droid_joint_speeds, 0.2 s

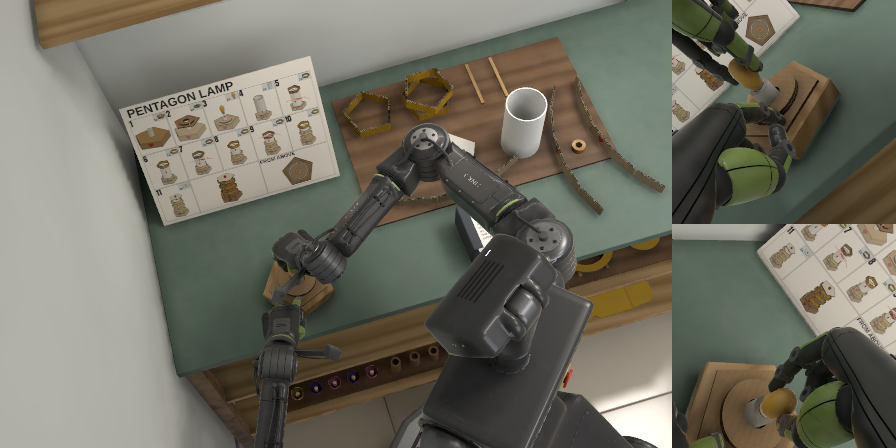R joints 78 27 -91 106 39 -93 99, 511 -86 99, 4 -1 -100, 94 -33 4, 3, tips 3 34 123, 23 60 125, 7 45 70, -10 42 62, -21 40 56. L joints 55 36 -75 106 52 -45 13, 458 11 35, 8 -14 -99, -55 82 -16, 0, tips 32 -78 94, 29 -110 121, 6 -40 64, -10 -37 58, -22 -37 55. Torso joints 391. Base. Camera -68 450 1740, 30 -36 -88, -87 -48 -9

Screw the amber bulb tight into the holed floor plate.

[0.00, 0.00, 0.00, 0.01, 0.00, 0.00, 0.00, 1.00, 0.012, 0.003, -0.002, -0.007, -0.001, 0.006, 0.000, 0.000, 0.000, 0.000, 0.000, 0.000, 0.000, 0.000, 0.000, 0.00, 0.00, 0.00, 0.01, 0.00, 0.00, 0.00, 1.00, 0.000, 0.000, 0.000, 0.002, 0.005, 0.000, 0.000, 0.000, 0.000, 0.000, 0.000, 0.000, 0.000, 0.000, 0.000, 0.000, 0.000, 0.000, 0.00]
